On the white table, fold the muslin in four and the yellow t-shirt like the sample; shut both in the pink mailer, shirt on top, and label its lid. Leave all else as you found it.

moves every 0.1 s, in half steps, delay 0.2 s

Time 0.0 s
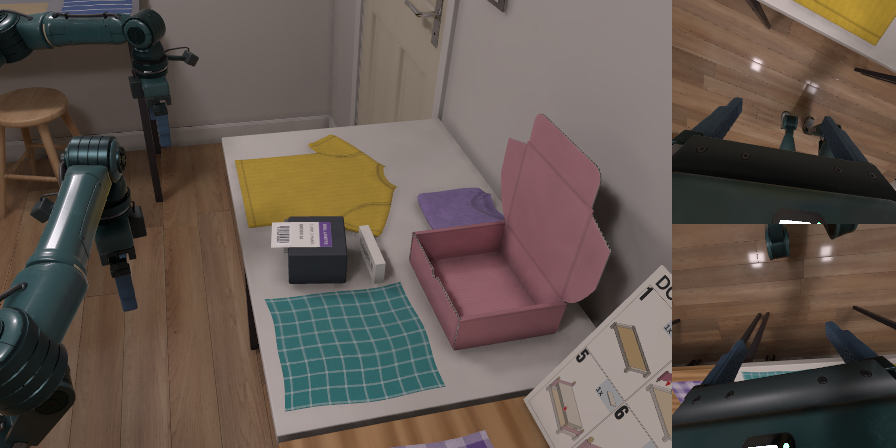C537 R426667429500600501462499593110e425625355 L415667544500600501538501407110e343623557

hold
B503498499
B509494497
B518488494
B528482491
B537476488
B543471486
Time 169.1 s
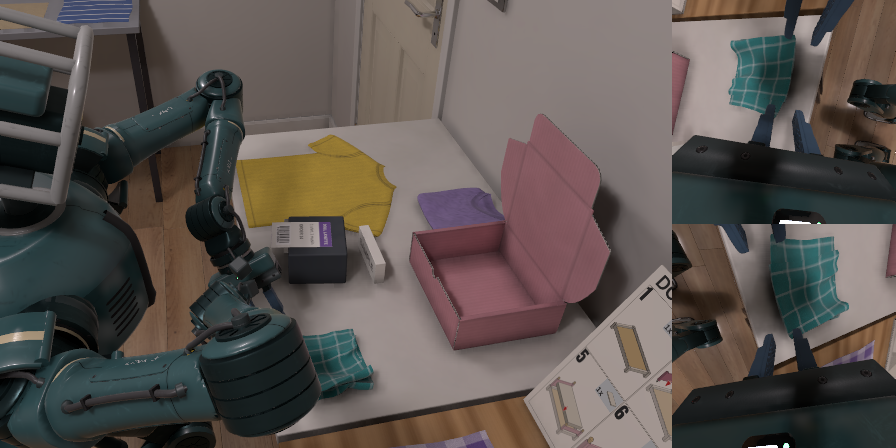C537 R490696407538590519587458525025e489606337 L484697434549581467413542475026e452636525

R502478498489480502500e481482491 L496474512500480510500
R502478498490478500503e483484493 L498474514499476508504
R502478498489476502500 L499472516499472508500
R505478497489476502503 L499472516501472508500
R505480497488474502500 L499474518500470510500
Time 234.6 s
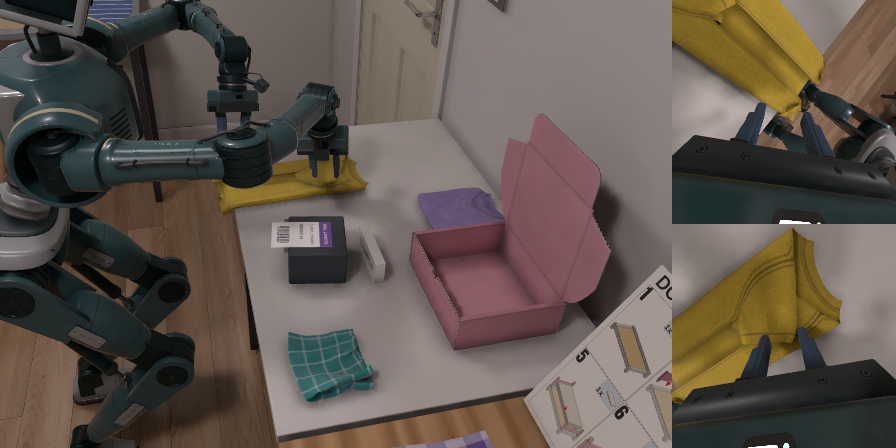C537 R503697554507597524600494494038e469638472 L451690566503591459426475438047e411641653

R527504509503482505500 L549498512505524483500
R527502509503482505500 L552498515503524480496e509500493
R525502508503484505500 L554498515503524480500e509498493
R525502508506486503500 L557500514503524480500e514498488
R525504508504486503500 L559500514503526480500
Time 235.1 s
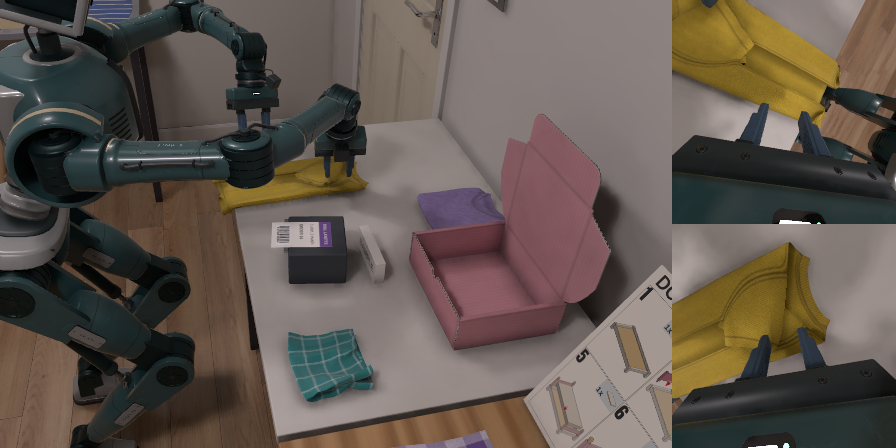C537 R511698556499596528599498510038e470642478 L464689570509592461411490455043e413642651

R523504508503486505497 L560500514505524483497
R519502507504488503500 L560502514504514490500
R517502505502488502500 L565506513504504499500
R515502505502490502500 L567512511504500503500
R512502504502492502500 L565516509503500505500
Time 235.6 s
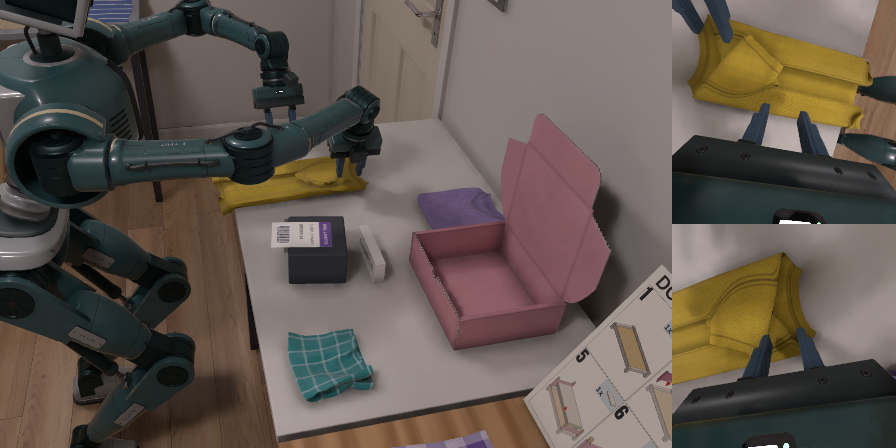C537 R517699558492595530597501523035e469645486 L480689574513592462404503473040e418643647

R508500501 L566520507503500505500
L566520507504500503497e538500454
L564522507504498503500
R500500500 L562520506504498503500
L558522506504500503500
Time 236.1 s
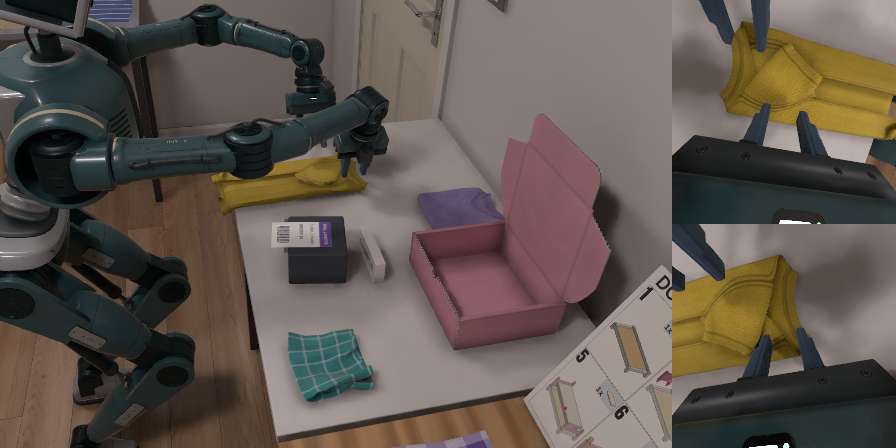C537 R519699559489595531596502528035e468646492 L499694576509593466404499473037e430644633

L552520505
L544518501502500500500
L538514502502498500500
L522508502502498500500
L508504501
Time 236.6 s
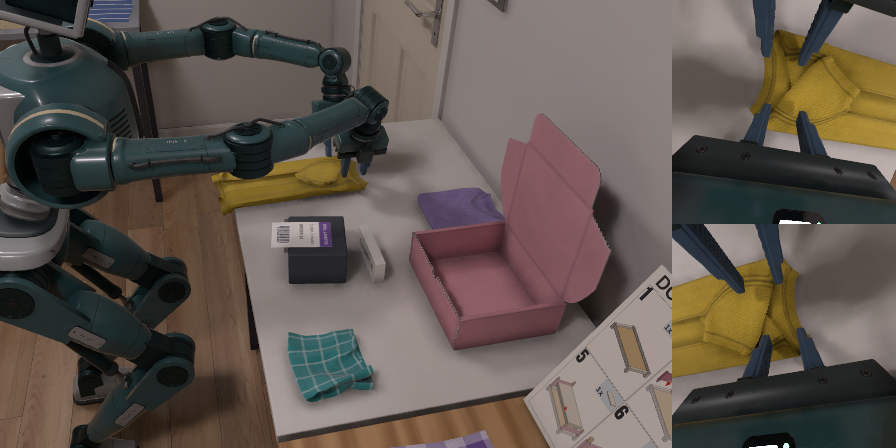C537 R519699559490595531596502527035e468646492 L512699577507594468404498473037e438647619

hold
hold
R500504500 L500502500
R500506500 L500506502
R502508500 L502508502
R502510500 L502510502500500502500
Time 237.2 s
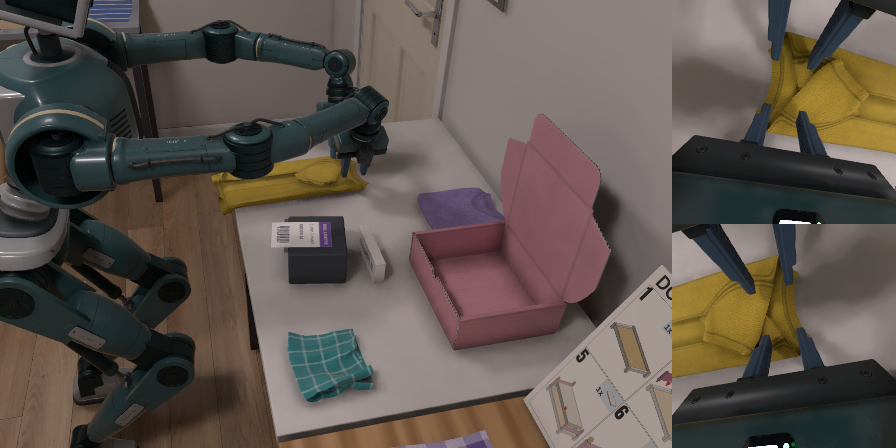C537 R519699559490595531596502527035e468646492 L513700577507594468404498472037e438648618

R500512500500500502500 L500510500
R500512500 L500512502
R502510502 L502512502
R502510502 L502510502
R500510500 L502508500500502502500
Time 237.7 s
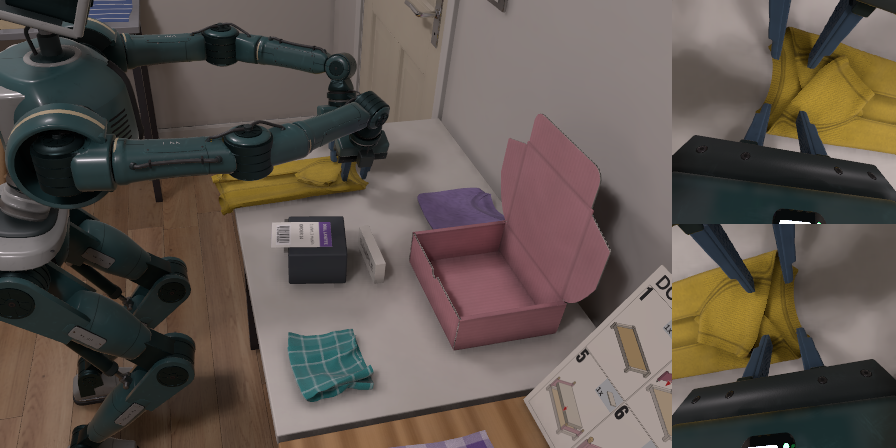C537 R519702559489595531596503527035e468648493 L514702578507595468404497472037e438649617

R500508498500500502500 L500506500
L500504500
hold
L500500500500498500497
L500500500
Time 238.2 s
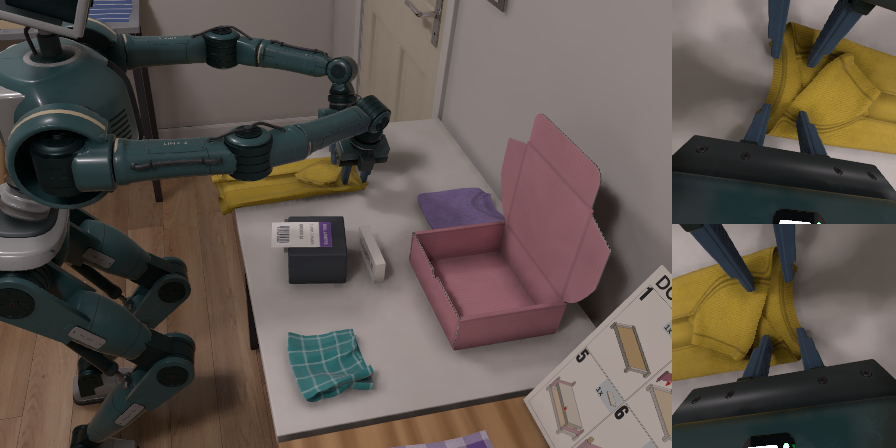C537 R519704559488594530596504527035e468649495 L514704578506595468404496473037e439650616

hold
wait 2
R500502500 L500502498
R500504502 L500506498500500500503
R500508502 L500508498
R499508504 L500508498
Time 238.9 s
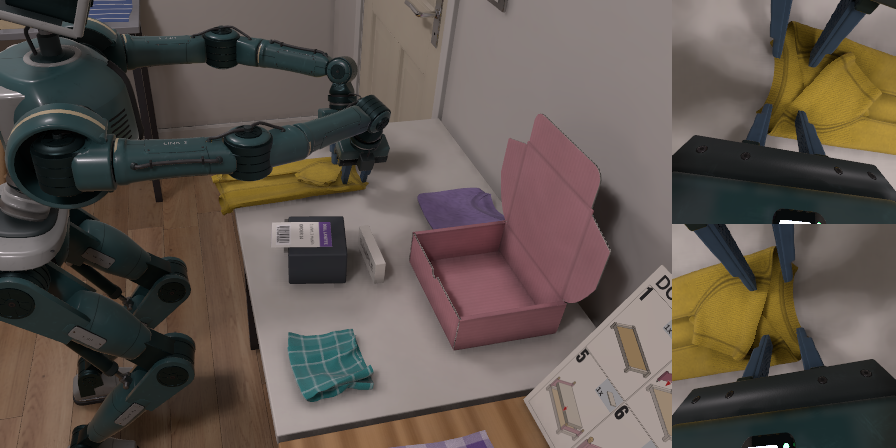C537 R519704559488594530596504527035e468649495 L514704578506595468404496472034e439650616

R499508504 L500508498
R499510504 L500508498
hold
L500508498
hold
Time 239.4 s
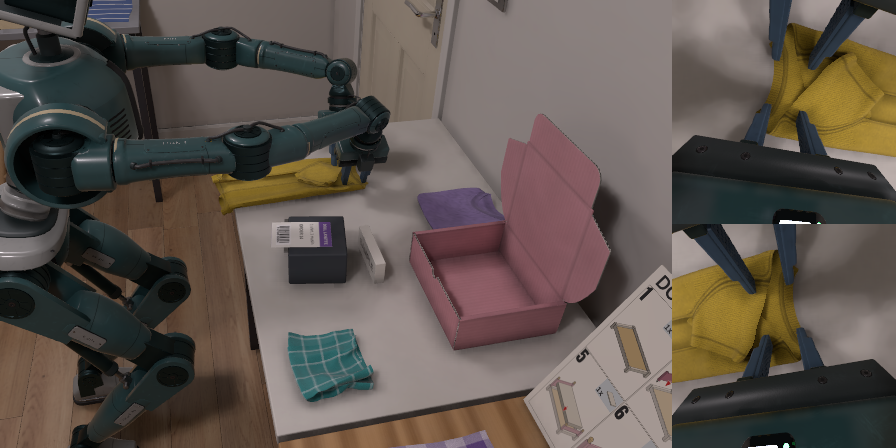C537 R519705559488595530596503527035e468649496 L514705578506595468404497472036e439651616

hold
R498510502500500500496 L498510498500502500495
R496510501
R496508499500500500492 L496508499500500502495
R496508499 L494508497
R496510499500500500495 L494510497500500502495
R494510499 L494508499
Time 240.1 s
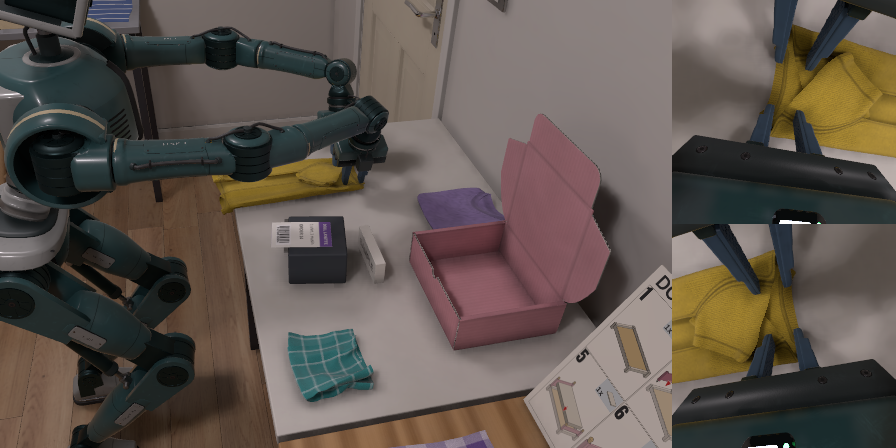C537 R518705559488595530596503527027e468649494 L514705577506594468404497473027e439651616

R496510499500500502495 L494508499502500500495
R494510499500500502500 L494510499
R494510499500500500495 L496510499500500500495
R494510499 L494510499500500502500
R496510499500500500496 L496510499500500502496
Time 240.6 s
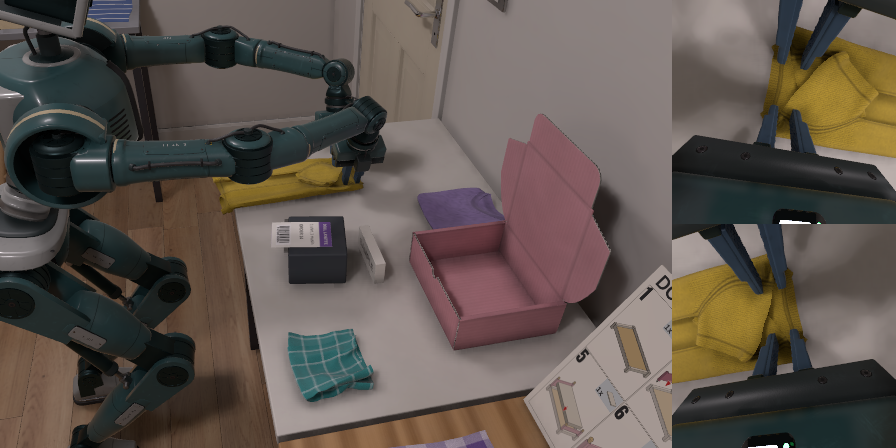C537 R517705559488594531596503527018e468649492 L512705577506595468404497473018e438651618

R494510499 L494510499
R494510499500500502497 L496510499500500500497
R494510499 L494510499
R496512499 L496510499
R494510499 L496510499502500502495
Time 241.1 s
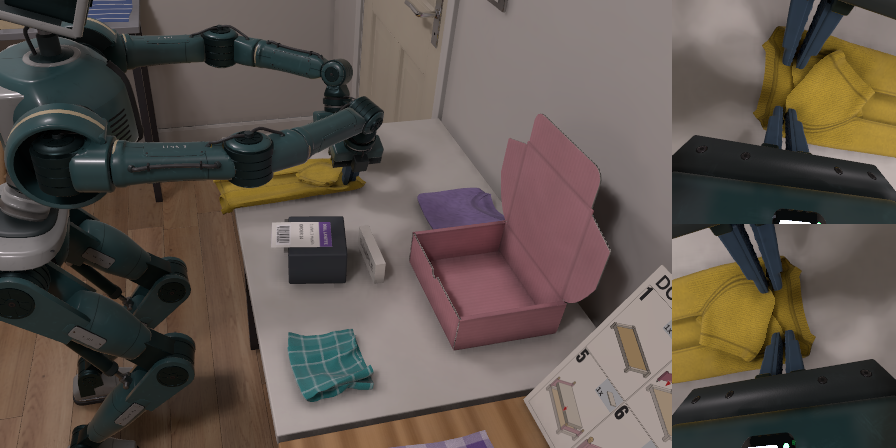C537 R516705559488594531596503527005e469649490 L511705576506594468404497473005e437651620

R494510499500500500495 L496510499
hold
L498510500500500500500
hold
hold
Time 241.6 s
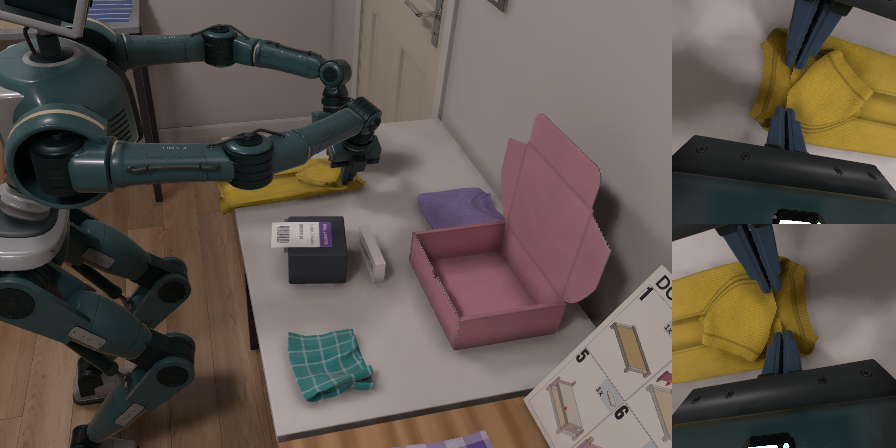C537 R515705558488594531596503527002e469649488 L510705576506595468404497473002e437651620

hold
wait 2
R502510500498500502510 L500510500500500502510
R504508501498500502506 L502508502499500504506
R506508501498500502507 L504508503499498504507
R508508501 L506508503
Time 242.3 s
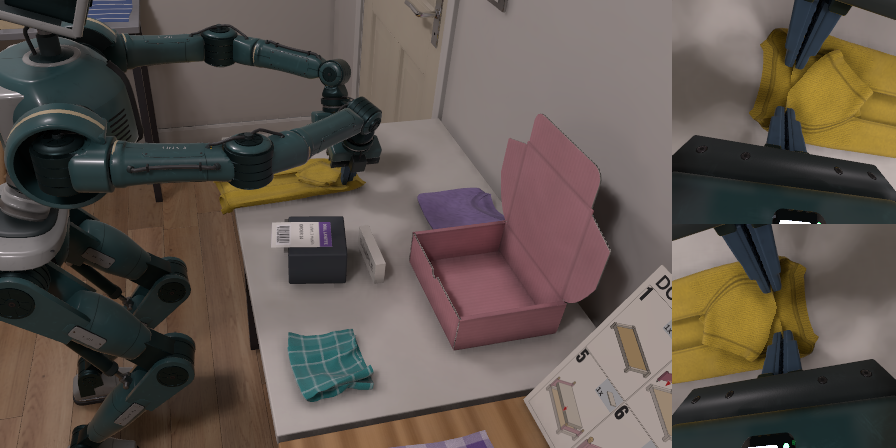C537 R515705558488594531596503527005e469649489 L510705576506594468404497473005e437651620

R506506501498500502506 L508508503500500502510
R506506501 L506508503
R506506501500500500505 L506508503502500502505
R508506501 L506506503
R508506501500500500506 L508506503500500500506
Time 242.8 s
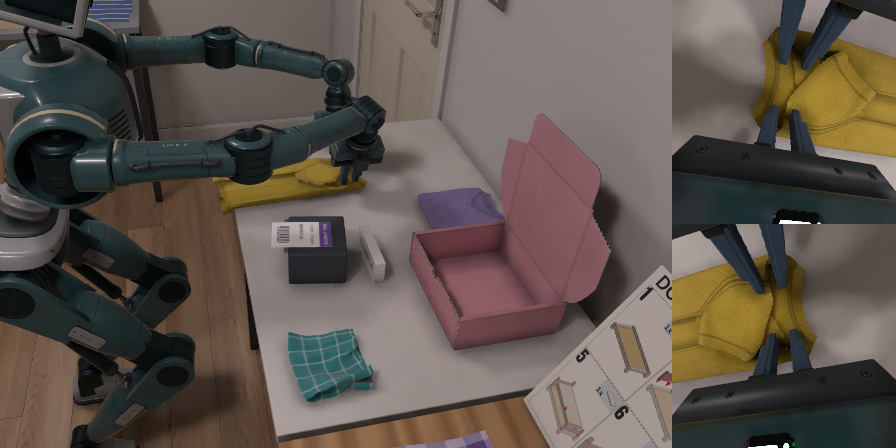C537 R516705559487595529596505527017e468649492 L511705576505594467404495472017e438651618

R508506503 L508506503
R506506503500500502505 L508506503500500500506
R506506501 L508506503
R506506501500500500506 L508506503500500502506
R508506503 L506506503
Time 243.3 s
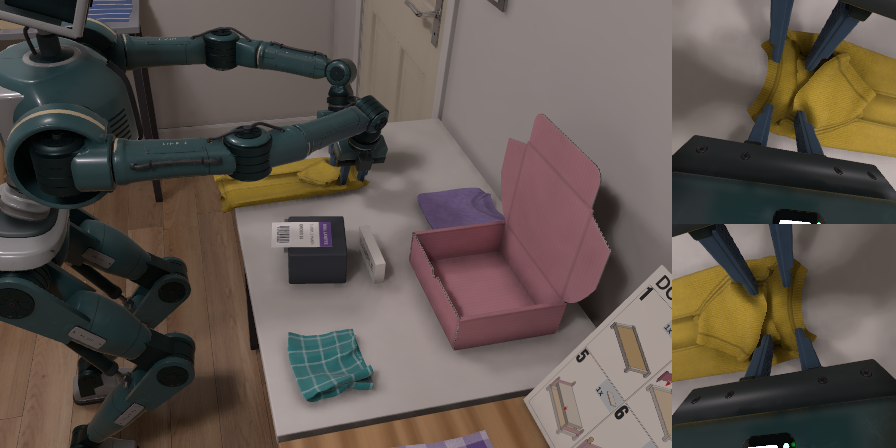C537 R518705559487595530596505527032e468649495 L513705577504594467404495473032e439651616

L504508503
R504508503 L504510501
L502510500
hold
R500508500 L500508502
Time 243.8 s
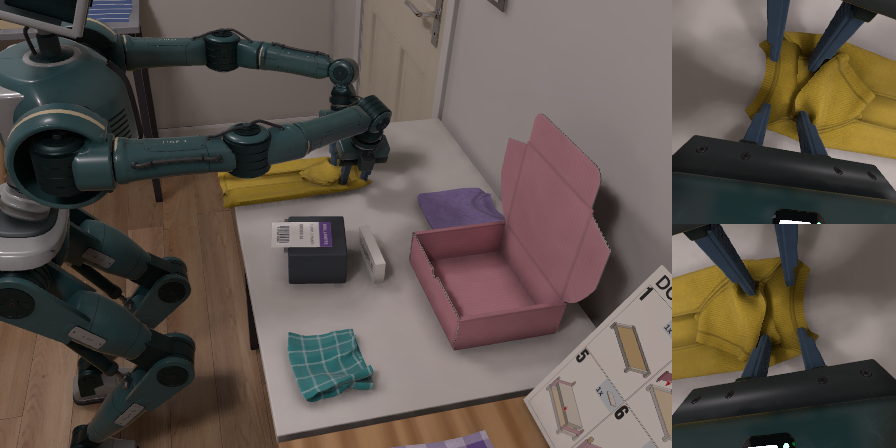C537 R519705559487594530596505527037e467650498 L514705577504594467404495473038e439651613

hold
hold
R500508500498500502497 L500508502502500502497
R498508500 L498510500
R494510499499500504497 L496510499502500502497
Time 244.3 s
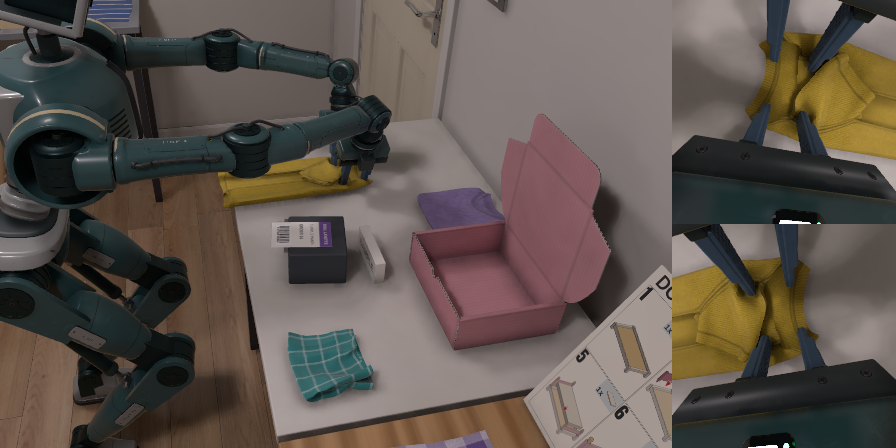C537 R519705559487594530596505527037e467650498 L514705577504594467404495473038e439651614

R494510499 L494510499
R494512499499500504496 L494510499500500502496
R494512499 L494510499
R492512499498500502496 L494510497499500504496
L494510497
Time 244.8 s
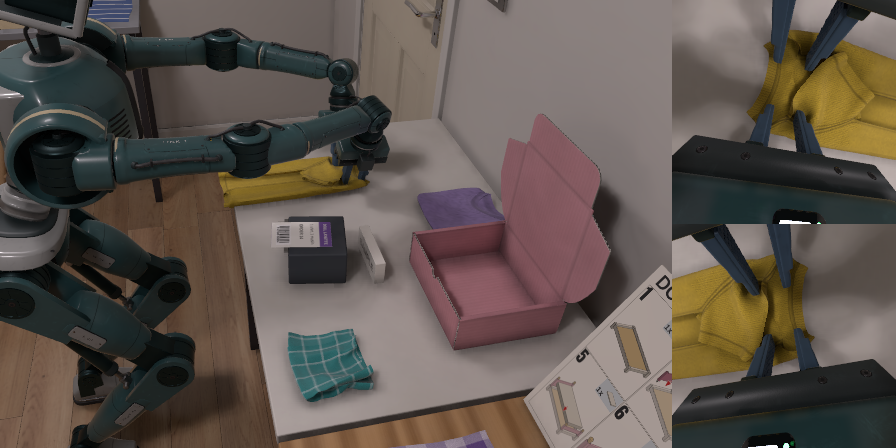C537 R519705559486594530596506527028e467650497 L514705577504595468404495473028e439651615

R494510497497500504497 L494510499499500504496
L494512499
R496512499499500504497
R496512499
hold
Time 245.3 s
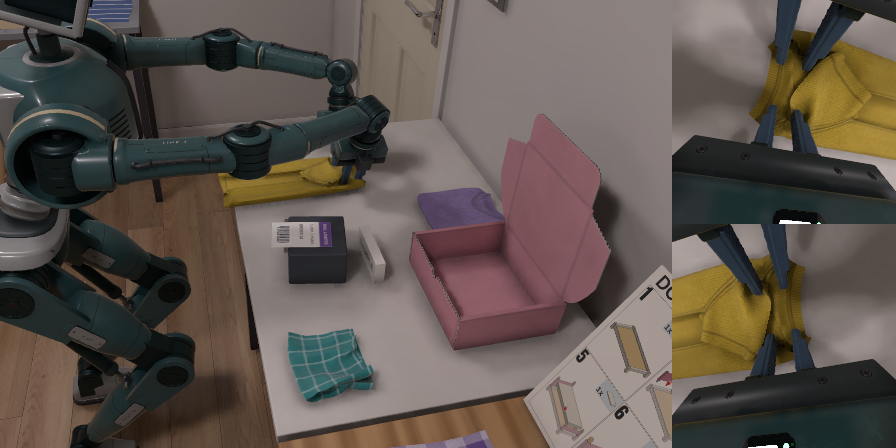C537 R518705559485595529596507527019e467650497 L513705577504594467404494472022e439651615

hold
R496512499498500502497 L496510499500500502496
R494512499 L494510499499500504500
R492512497500498502496 L492512499499500504495
R492512497499498504500 L492512499499500504500
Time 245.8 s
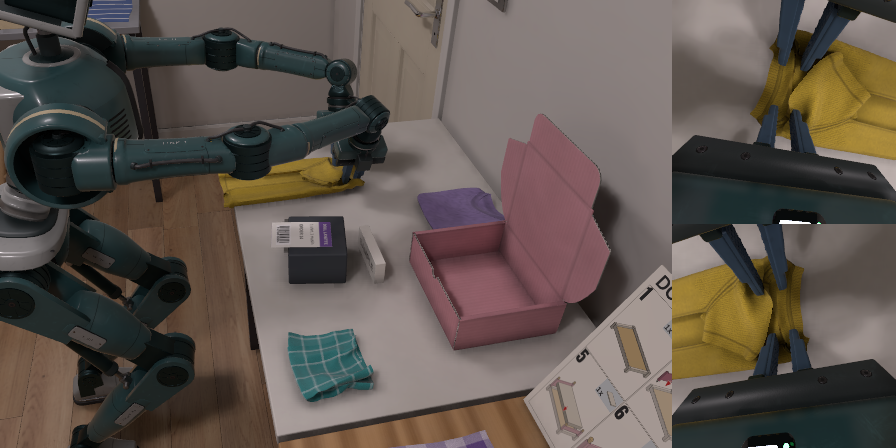C537 R517705559485594529596507527017e467650496 L512705577504594467404494472018e439651615

R492512497499500504496 L492510499499500504495
L492510499
R494512497498500502497 L494512499501500504497
R492512497497500504500 L494512499
R494512497 L494512499
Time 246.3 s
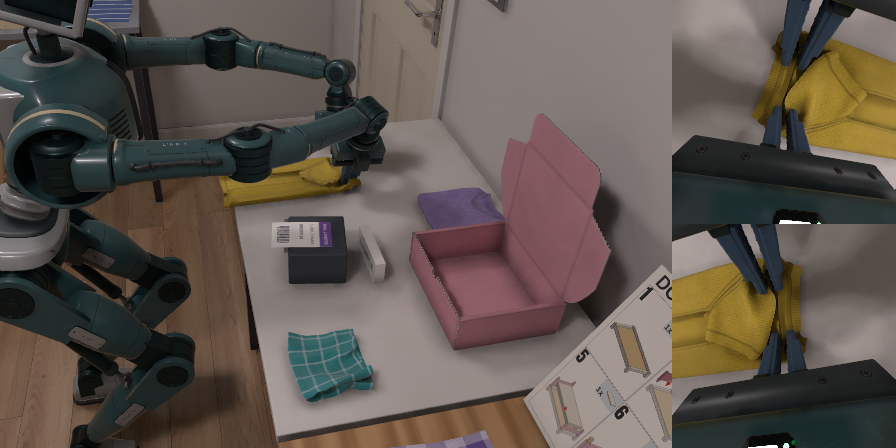C537 R516705559484594530596508528006e468650494 L511705576502594467404492473006e438652616

L494512499499500504500
R496512497
hold
hold
hold
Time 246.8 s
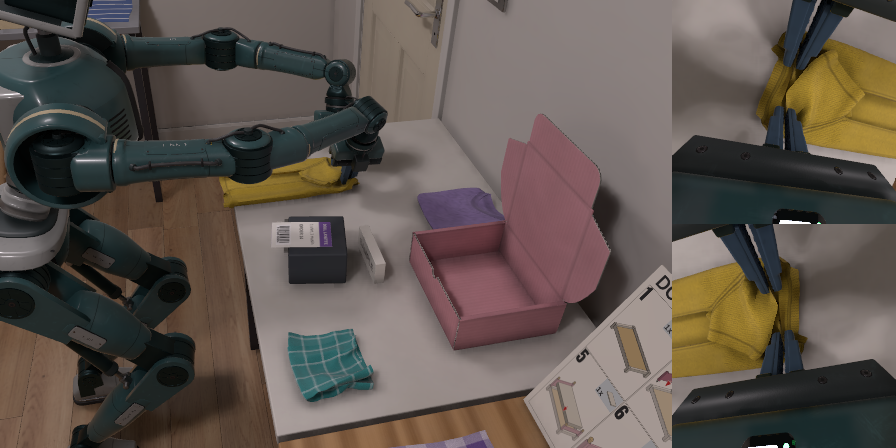C537 R515705558483594529596509528005e468650493 L510705576501594466404491472005e438652616

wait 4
R494508497 L494504499
R490500496498500500500 L490498498500500500500
R489494494 L488490498500500498500
R489486494500500498500 L488484500501500496500
R489480494501500496500 L486478498
R487478494 L484476497503500496500
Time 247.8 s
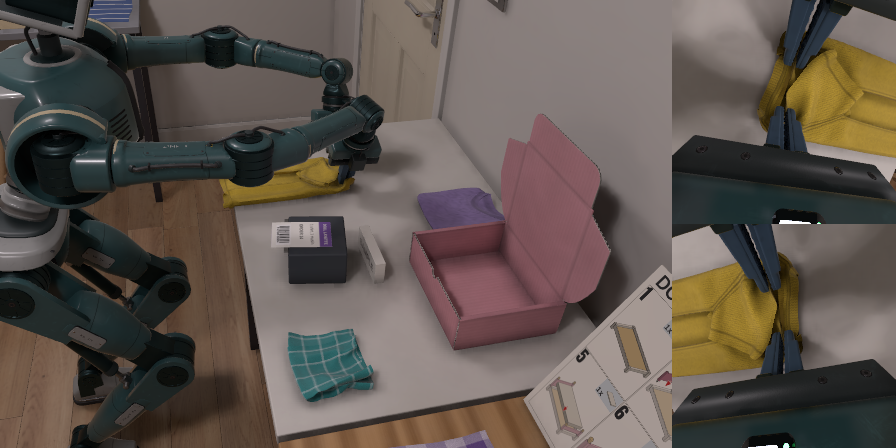C537 R513703558484594529596508528004e469648489 L508703576502594467404492473004e437651620

R481478493501500496500 L482476497503500496500
R479476494503500494500 L480478497503500494500
R477476492503500494500 L479476494501500494500
R477476492501500494500 L475474492501500494500
R475474492501500494500 L475474494501500494500e485480526
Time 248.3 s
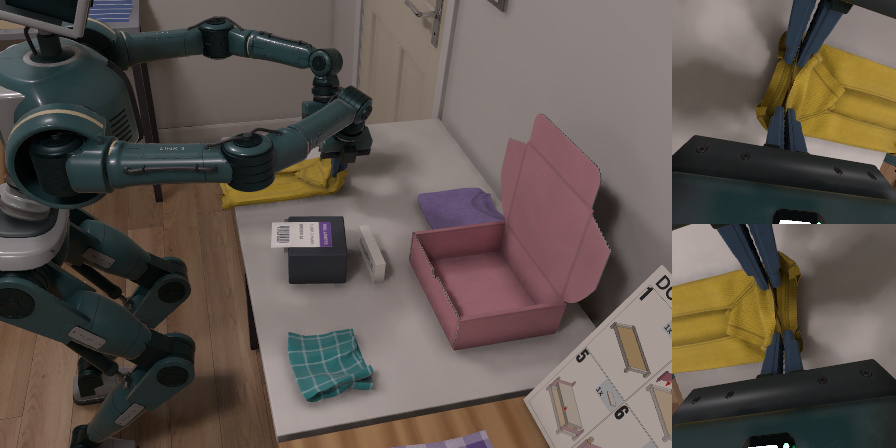C537 R508697556488595530596503527004e470645479 L503697574506595468404497472003e434648627

R473474493501500494500 L473474493503500494500
R473474491503500494500 L473474491503502494500
R473474491503500494500 L473474491501502494500
R473474491501500494500 L473472491501500494500
R473474493501500494500 L473472493503500492500
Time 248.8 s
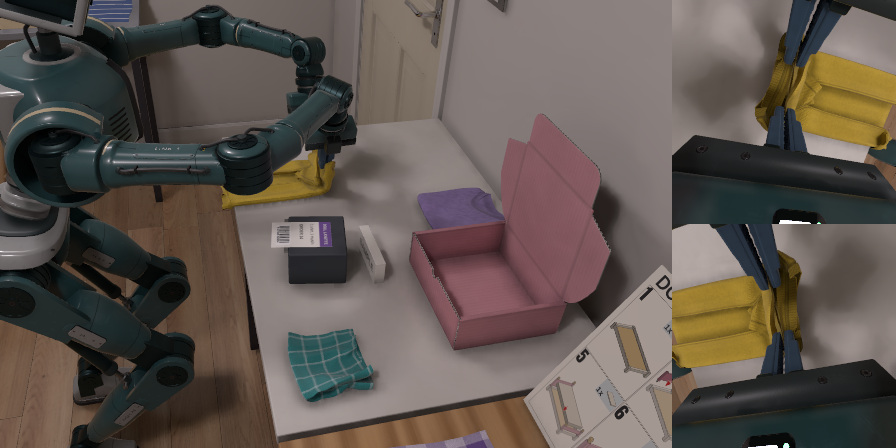C537 R502691554494595532596497527004e469641472 L496691572511595470404503473003e430644632

R475474492501500494500 L473474493503500492500
R475476492503500494500 L475476494501500494500
R475478494503500494500 L477478494501500494500
R477480494501500494500 L477480494503500494500
R477480494501498494500 L477480494503500494500
